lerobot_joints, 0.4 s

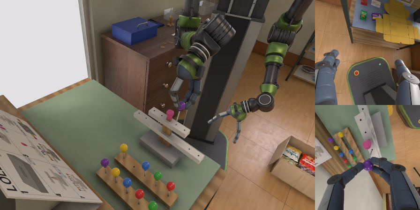R joints -22 4 119 -41 -84 -125, 545 -126 1037, 30 -1 -96, -74 63 -24, 15, tips 0 -16 144, 12 15 147, -12 16 146. L joints 0 -30 85 65 -67 23, 255 83 705, 44 -33 -83, -38 -91 16, 126, tips 0 75 145, 12 -74 147, -12 -74 147. Torso joints 710. Base. Camera 1063 -89 1455, -74 -16 -65, -29 95 10
{"right_j1.pos": -22.3, "right_j2.pos": 4.1, "right_j3.pos": 118.6, "right_j4.pos": -40.6, "right_j5.pos": -83.9, "right_j6.pos": -125.3, "right_grip.pos": 12, "right_thumb_x.pos": 0.0, "right_thumb_y.pos": -16.3, "right_thumb_z.pos": 144.4, "right_index_x.pos": 11.5, "right_index_y.pos": 15.0, "right_index_z.pos": 146.6, "right_middle_x.pos": -11.5, "right_middle_y.pos": 15.9, "right_middle_z.pos": 146.3, "left_j1.pos": 0.0, "left_j2.pos": -30.1, "left_j3.pos": 84.9, "left_j4.pos": 65.5, "left_j5.pos": -67.2, "left_j6.pos": 23.1, "left_grip.pos": 100, "left_thumb_x.pos": 0.0, "left_thumb_y.pos": 75.2, "left_thumb_z.pos": 145.4, "left_index_x.pos": 11.5, "left_index_y.pos": -74.1, "left_index_z.pos": 146.5, "left_middle_x.pos": -11.5, "left_middle_y.pos": -74.1, "left_middle_z.pos": 146.5, "t1.pos": 709.9, "forward.pos": 0.0, "left.pos": 0.0, "turn_left.pos": 0.0}

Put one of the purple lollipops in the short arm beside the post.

{"right_j1.pos": -22.3, "right_j2.pos": 4.3, "right_j3.pos": 117.8, "right_j4.pos": -40.5, "right_j5.pos": -84.0, "right_j6.pos": -125.4, "right_grip.pos": 0, "right_thumb_x.pos": 0.0, "right_thumb_y.pos": 3.1, "right_thumb_z.pos": 135.0, "right_index_x.pos": 11.5, "right_index_y.pos": -1.2, "right_index_z.pos": 139.2, "right_middle_x.pos": -11.5, "right_middle_y.pos": 0.7, "right_middle_z.pos": 140.0, "left_j1.pos": 0.0, "left_j2.pos": -30.1, "left_j3.pos": 84.9, "left_j4.pos": 65.5, "left_j5.pos": -67.2, "left_j6.pos": 23.0, "left_grip.pos": 100, "left_thumb_x.pos": 0.0, "left_thumb_y.pos": 75.2, "left_thumb_z.pos": 145.4, "left_index_x.pos": 11.5, "left_index_y.pos": -74.1, "left_index_z.pos": 146.5, "left_middle_x.pos": -11.5, "left_middle_y.pos": -74.1, "left_middle_z.pos": 146.5, "t1.pos": 709.9, "forward.pos": 0.1, "left.pos": -0.1, "turn_left.pos": 0.0}
